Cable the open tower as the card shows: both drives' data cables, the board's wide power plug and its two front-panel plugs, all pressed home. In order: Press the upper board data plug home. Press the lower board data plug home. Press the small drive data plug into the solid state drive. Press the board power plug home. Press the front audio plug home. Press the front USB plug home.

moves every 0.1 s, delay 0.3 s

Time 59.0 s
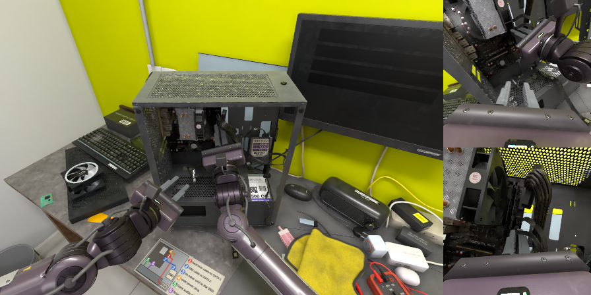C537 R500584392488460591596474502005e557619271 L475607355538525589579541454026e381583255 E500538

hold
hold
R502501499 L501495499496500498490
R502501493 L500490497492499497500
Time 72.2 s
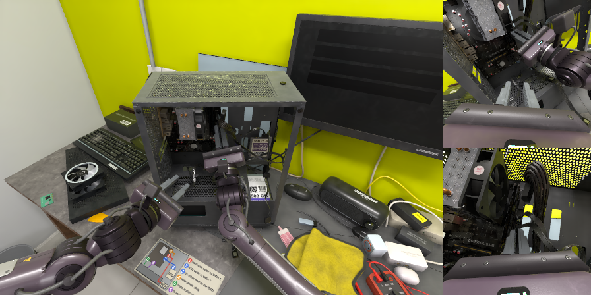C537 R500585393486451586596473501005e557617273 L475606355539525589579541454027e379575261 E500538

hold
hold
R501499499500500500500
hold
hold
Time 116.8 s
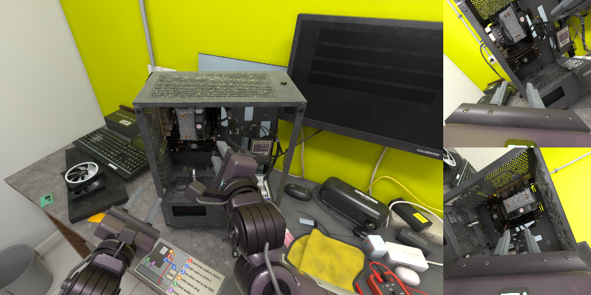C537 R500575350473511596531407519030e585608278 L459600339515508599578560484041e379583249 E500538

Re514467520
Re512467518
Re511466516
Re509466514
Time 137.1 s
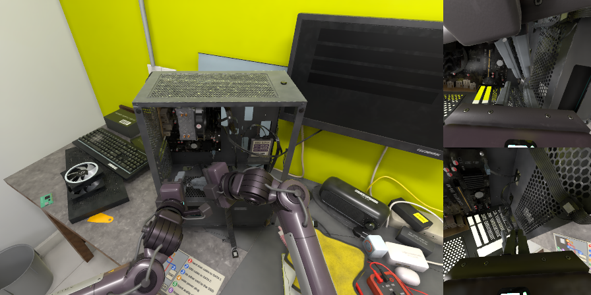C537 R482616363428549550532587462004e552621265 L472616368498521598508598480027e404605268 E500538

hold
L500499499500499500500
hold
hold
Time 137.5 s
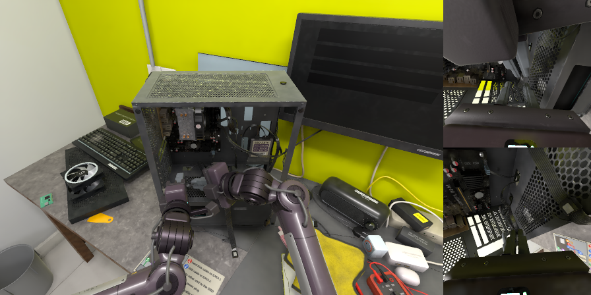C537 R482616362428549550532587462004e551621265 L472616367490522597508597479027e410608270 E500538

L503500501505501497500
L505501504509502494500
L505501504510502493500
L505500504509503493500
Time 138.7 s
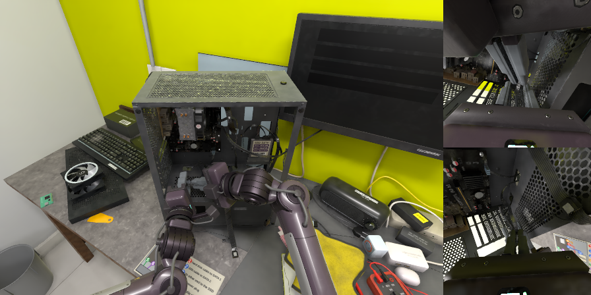C537 R482616362428549550532587462004e551621265 L474617370495504600521598497027e411610268 E500538

hold
hold
hold
hold
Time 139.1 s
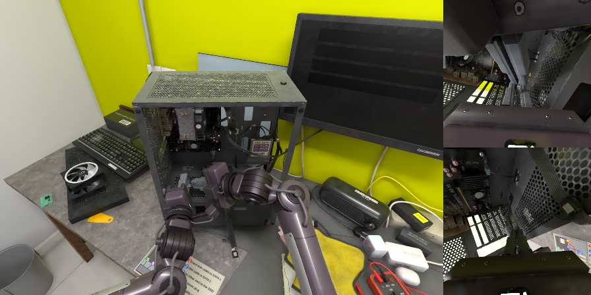C537 R482616362428549550532587462004e551621265 L474617370495504600521598497006e410610268 E500538

hold
hold
hold
hold
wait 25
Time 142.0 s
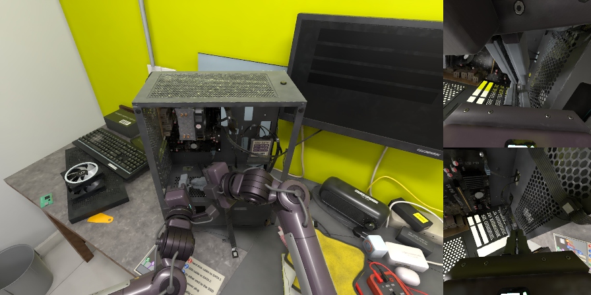C537 R482616362428549550532587462004e551621265 L474617370495504600521598497006e410610268 E500538

hold
hold
hold
hold
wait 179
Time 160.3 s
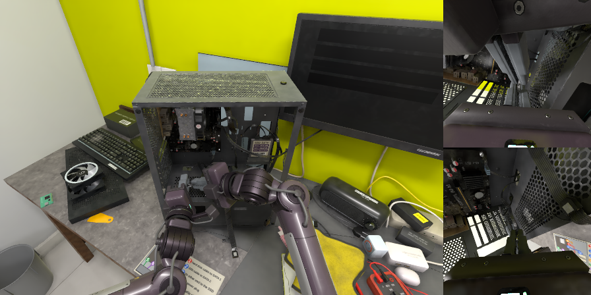C537 R482616362428549550532587462004e551621265 L474617370495504600521598497005e410610268 E500538

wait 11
L501499499500500500514
L501499499500500500509
hold
hold
hold
hold
hold
hold
L500499499
hold
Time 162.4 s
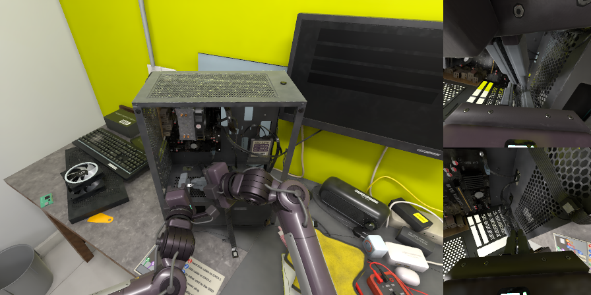C537 R482616362428549550532587462004e551621265 L474617370495504600521598497014e410610268 E500538

hold
L500499499
hold
L499499498
hold
L499500498
L499500498500500500486
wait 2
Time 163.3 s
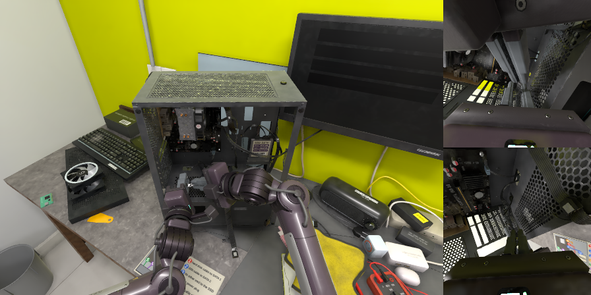C537 R482616362428549550532587462004e551621265 L473617370495504600521598497014e410609268 E500538

hold
hold
hold
hold
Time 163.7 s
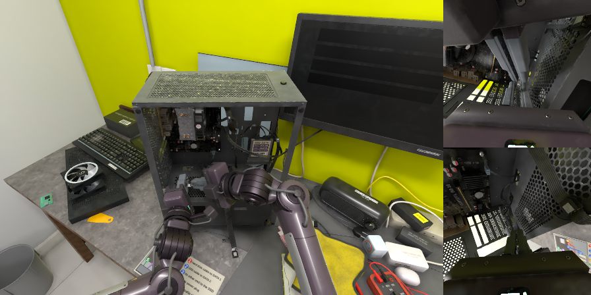C537 R482616362428549550532587462004e551621265 L473617370495505600521598497006e410609268 E500538

hold
R500499499500500500516
hold
hold
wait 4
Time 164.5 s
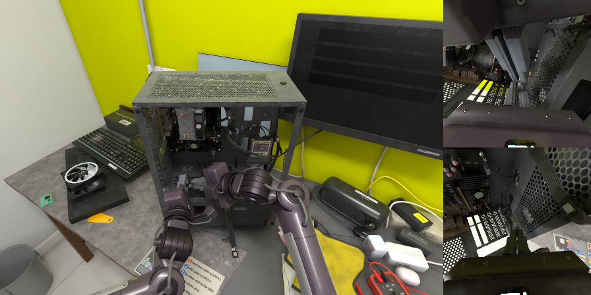C537 R482616362428549550532586462009e551621265 L473617370495505600521598496006e410609268 E500538

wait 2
R502499498
R504498497
R507496495 L500499499
R510494493501500500500 L499498500500499501500
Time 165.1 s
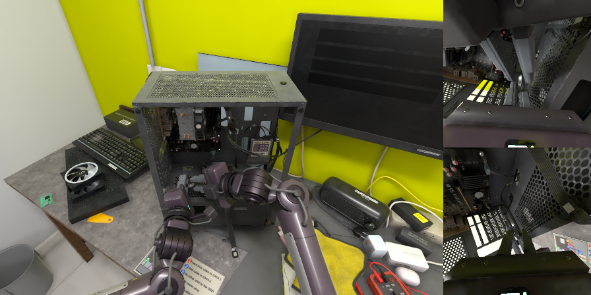C537 R482616362428549550532587462020e551621265 L473617370495505600521598497006e410609268 E500538

R514492491503500500500 L497497503499498503500
R518492490505501501500 L494495506498496506500
R521492490508502501500 L489492511497493509500
R522493491511502501500 L486490515497491511500
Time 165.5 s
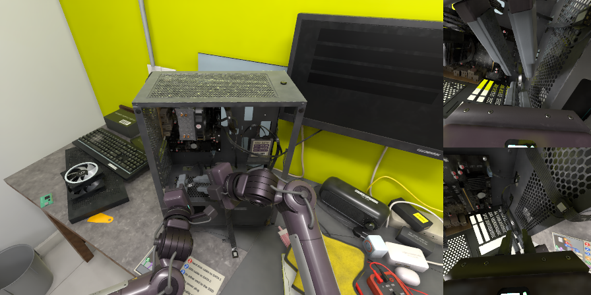C537 R486614360428548551532587463020e553622263 L472617370494505600519598496006e410609268 E500538

R523494492513502501500 L485491517497492510500
R522494491513502501500 L487492517498494508500e506494514
R518495492511502501500 L488495517499496505500
R513496495508502501500 L490497518499498503500
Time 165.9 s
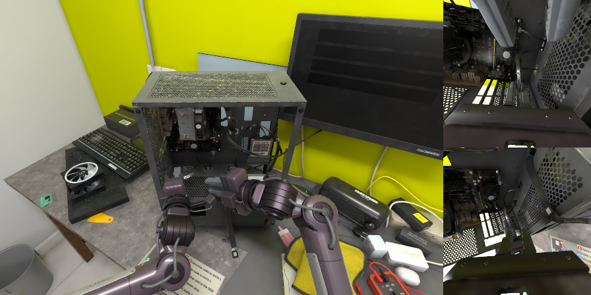C537 R496611356429538559530592476020e558626252 L466614377481508598505600493006e414609273 E500538

R507498497 L493499517
R503499498502501500500 L495499516
L497500513
L499499510
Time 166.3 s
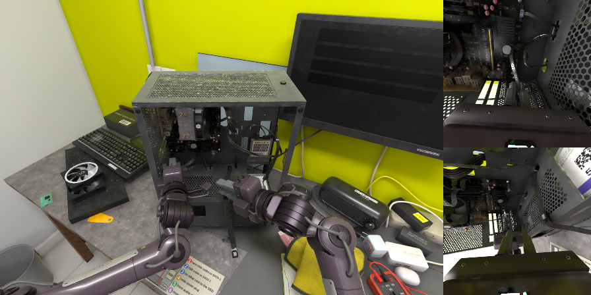C537 R502609354430530565528595487020e560627244 L462612385477508597500600492005e414606277 E500538

R501499499 L500499507
L501499504
hold
R500499499
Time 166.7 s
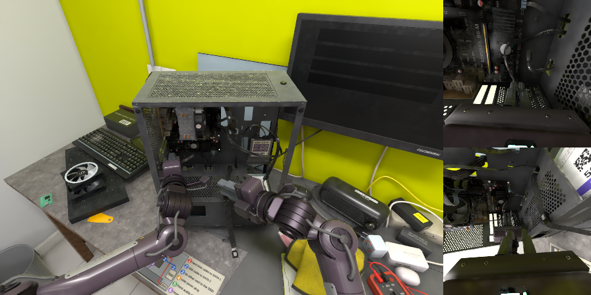C537 R502609354431530566529595487020e560627243 L461613390477508597500600492005e415606278 E500538

L500499499
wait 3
L500499499
R499499499
hold
hold
R501500499
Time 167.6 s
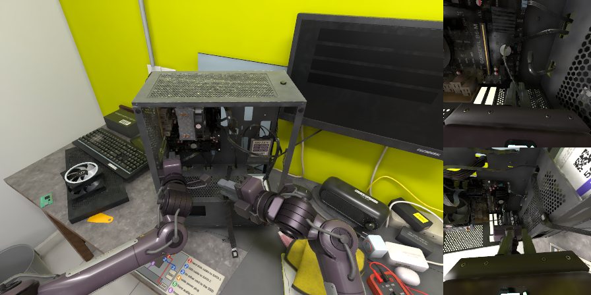C537 R502609354431530566529595487020e560627243 L461613391477508597500600492005e415606278 E500538

L501499502
L501498504
L501498505
L500499505
hold
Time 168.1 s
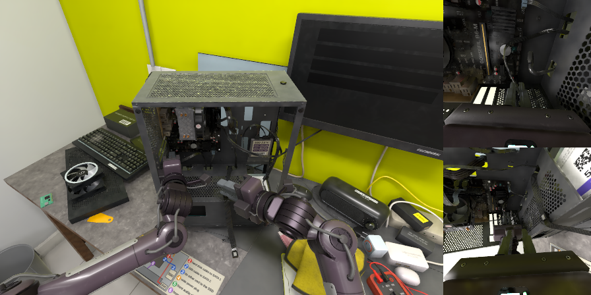C537 R502609354431530566529595487020e560627243 L461612392477508597500600492005e416606279 E500538

L499499504
R500500501
hold
hold
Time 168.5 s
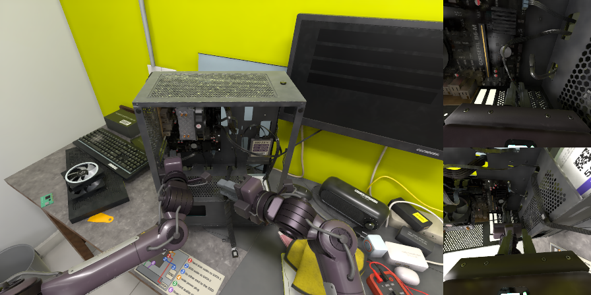C537 R502609354431529566529595487020e560627244 L461612393478509597500600491005e416606280 E500538

hold
L499499502
L500499501500500500521
L500499500
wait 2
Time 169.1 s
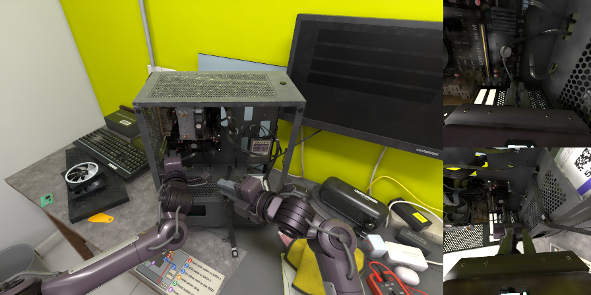C537 R502610355431530566529595487020e560627244 L461612393478508597500600491005e416606280 E500538

hold
hold
hold
L500499496
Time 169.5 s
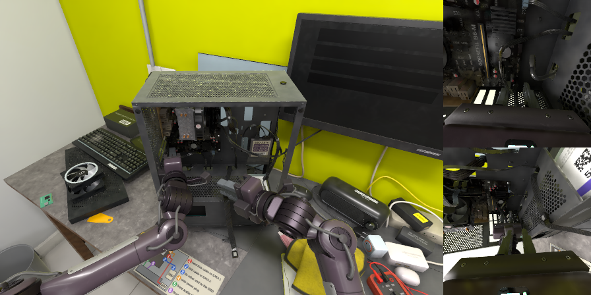C537 R502610354431530566529595487020e560627243 L461613393478509597500600491026e416606279 E500538

L500499493
L500498490
L500498489
L501498486
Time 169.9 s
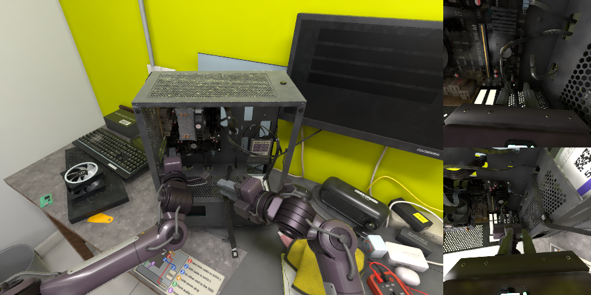C537 R502610354431530566529595487020e560627243 L461612392478509597500600491026e416606278 E500538

L501497483
L501497478
L503498474500501500500e493500494
L506498472500504499500e487498492
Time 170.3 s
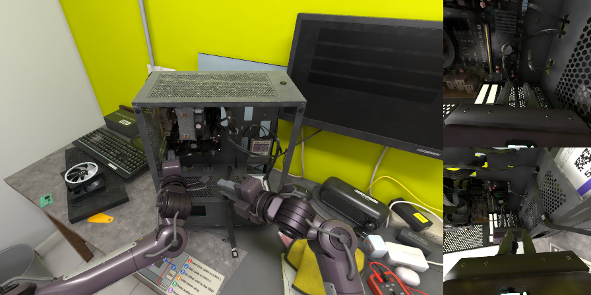C537 R502610354431530566529595487020e560627243 L461612387478509597500600491026e414606276 E500538

L508498474501508499500
L511499479501512498500
L514500485500515498500
L515500492500517498500
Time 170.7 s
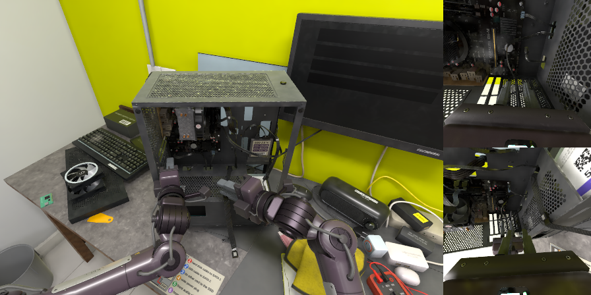C537 R502610354431530566529595487020e560627243 L463611376482509598501600491026e408606272 E500538

L515501497500518498500
L515501499500517498500
L515501499500517498500
L515501499500517498500
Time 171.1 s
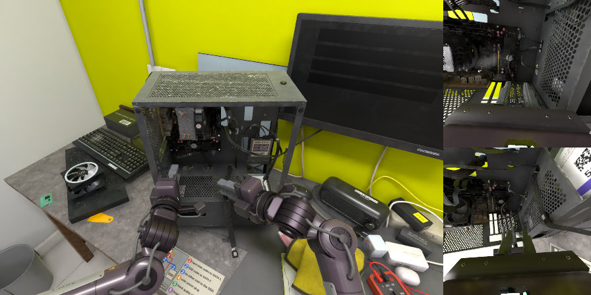C537 R502609354431530566529595487020e560627243 L469611371505509599502600491026e397600267 E500538

L513501499500515499500
L509501499500509499500
L506500499499504500500
L503500499500502500500
